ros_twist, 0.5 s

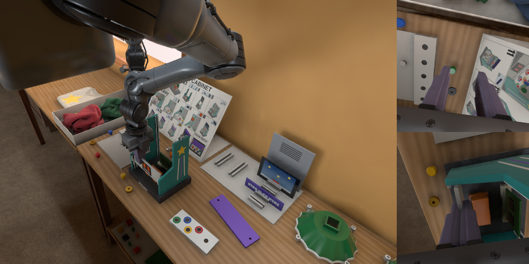R 211 51 106, 0 0 -100, 100 0 0, 4. L 403 333 141, 0 -1 -100, 100 0 0, 38. Base. Camera -122 -534 728, 58 55 -60, 71 -70 6

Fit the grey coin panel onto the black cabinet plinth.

right_twist: {linear: {x: 0.001, y: -0.001, z: -0.059}, angular: {x: 0.00, y: 0.00, z: 0.00}}
right_gripper: {position: 0.000}
left_twist: {linear: {x: 0.000, y: 0.000, z: 0.000}, angular: {x: 0.00, y: 0.00, z: 0.00}}
left_gripper: {position: 0.038}
cmd_vel: {linear: {x: 0.000, y: 0.000}, angular: {z: 0.000}}
